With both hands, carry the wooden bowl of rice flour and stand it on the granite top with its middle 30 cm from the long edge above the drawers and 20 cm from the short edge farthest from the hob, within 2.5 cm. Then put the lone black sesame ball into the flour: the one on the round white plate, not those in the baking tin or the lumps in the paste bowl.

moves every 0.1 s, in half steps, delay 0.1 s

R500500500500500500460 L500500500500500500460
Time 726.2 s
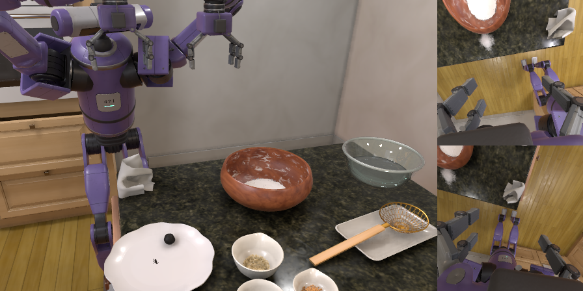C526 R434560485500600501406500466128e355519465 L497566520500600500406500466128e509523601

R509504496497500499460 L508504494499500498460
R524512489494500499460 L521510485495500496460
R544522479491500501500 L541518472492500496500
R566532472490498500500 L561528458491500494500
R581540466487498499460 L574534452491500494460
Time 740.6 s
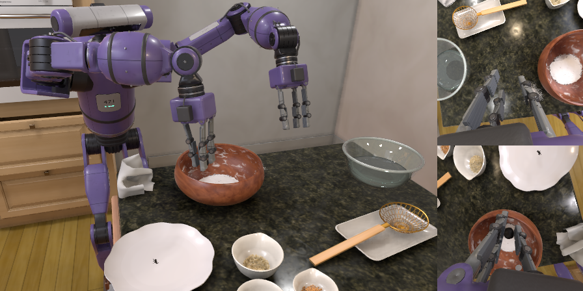C526 R492608445513598484407518533022e398549462 L558598486514591462406500466040e522536589

R540540579
R531566563
R519588538
R508594519
R503582508
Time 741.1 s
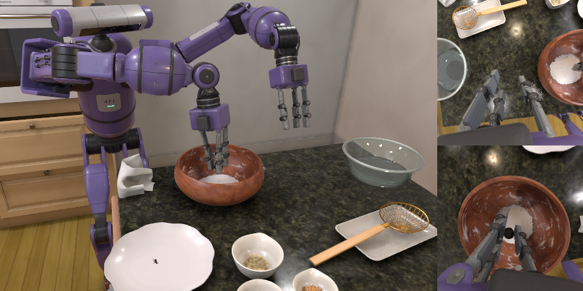C526 R500622462513598484407518533022e408554467 L558598486514591462406500466040e522536589

R502560503e503526498
R501542502e499516498
R500528500e499512498
R500516500
hold
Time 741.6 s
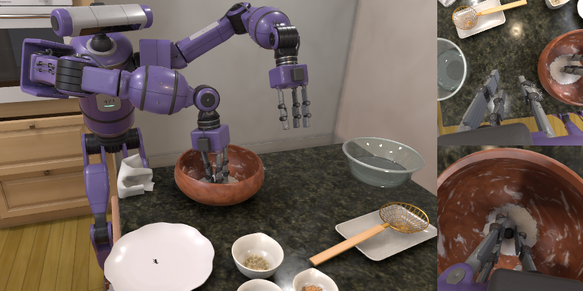C526 R501638463513598485407518533022e410562466 L558598486514591462406500466040e522536589

hold
hold
hold
hold
hold
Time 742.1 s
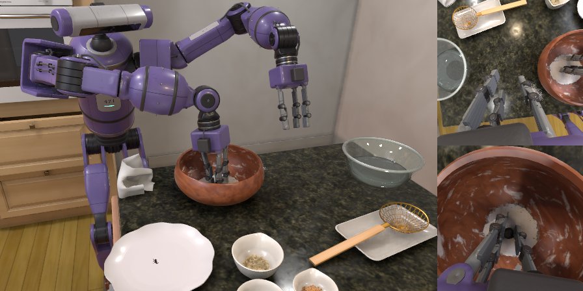C526 R501638463513598485407518533022e410562466 L558598486514591462406500466040e522536589

hold
R500500500500500500528
hold
hold
hold
hold
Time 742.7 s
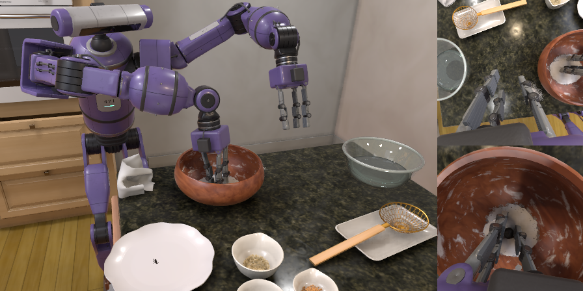C526 R501638463513598485407518533022e410562466 L558598486514591462406500466040e522536589

hold
R500498500
R500486500
R499470498
R500446500
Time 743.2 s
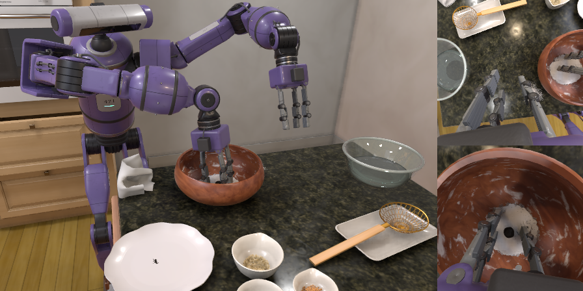C526 R501637463513598485407518533050e410561466 L558598486514591462406500466040e522536589

R500426500
R498412501
R494406499
R482408498
R464414498
